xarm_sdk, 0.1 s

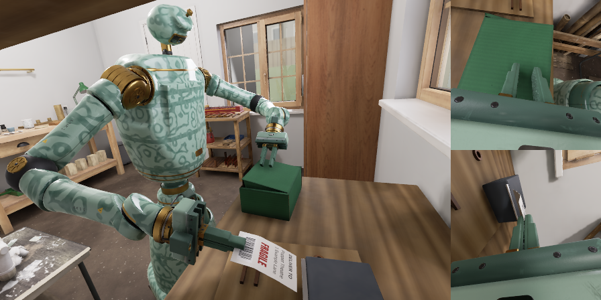R 477 -464 143, 97 9 -20, 20 3 98, 0. L 440 -34 128, -9 -76 -64, -99 11 2, 22. Base. Camera 603 -768 427, -38 88 -30, 93 36 -11
right.set_servo_cartesian([476.5, -464.2, 143.1, 101.8, 0.4, 95.4])
right.set_gripper_position(0)
left.set_servo_cartesian([440.4, -34.4, 128.0, 178.6, -50.0, -95.0])
left.set_gripper_position(170)
base.move(0.0, 0.0, 0.0)

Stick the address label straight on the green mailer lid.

right.set_servo_cartesian([476.4, -463.8, 143.6, 101.7, 0.4, 95.6])
left.set_servo_cartesian([440.8, -34.0, 127.0, 178.6, -49.8, -94.9])
left.set_gripper_position(169)
base.move(-0.1, 0.2, 0.0)
